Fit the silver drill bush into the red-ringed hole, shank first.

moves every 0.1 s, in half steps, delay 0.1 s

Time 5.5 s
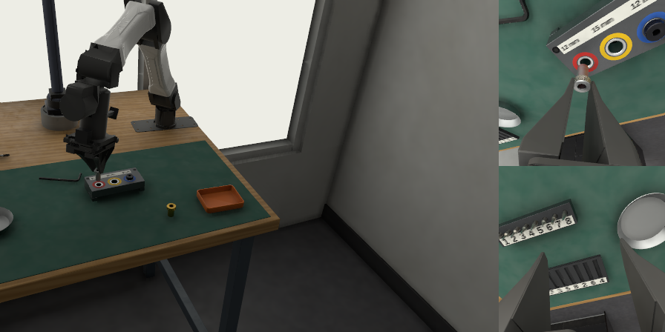C532 R362659460499600503591499542075 L438670499491598481596503473016

L505514497
hold
hold
hold
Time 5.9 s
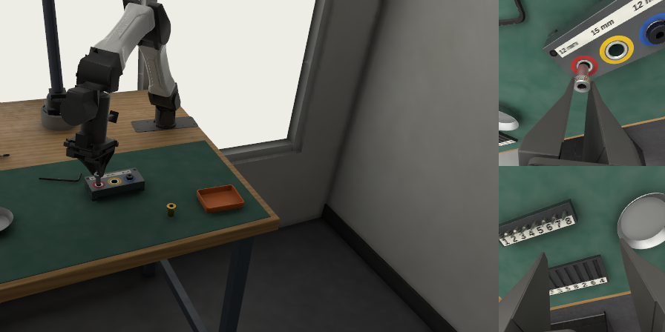C532 R362659460499600503591499542075 L438672499491598481596503473016

L505506497
L505508497
L503510497
L502510499
L504512499
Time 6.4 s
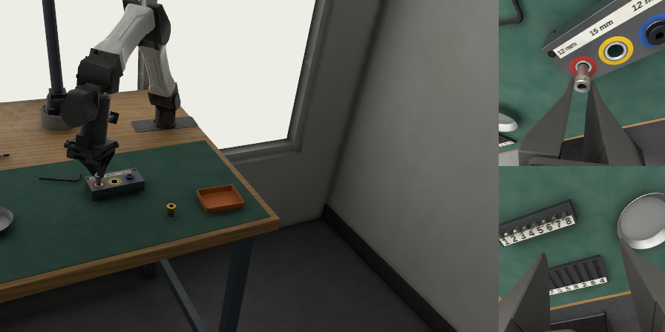C532 R362659460499600503591499542075 L438673499492598481596503473016

L502516500
hold
hold
hold
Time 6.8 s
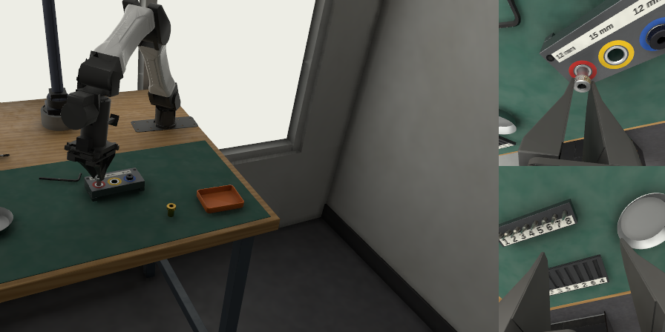C532 R362659460499600503591499542075 L438674499492598481596503473016

L500514500
L500522502
L502526500
L502526500
L502526500
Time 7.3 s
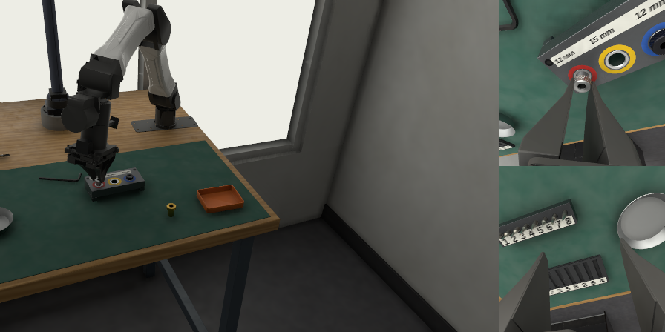C532 R362659460499600503591499542075 L438676499491598480596503473016

L502522500
L502522500
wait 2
L498514500502500500515
L500508500
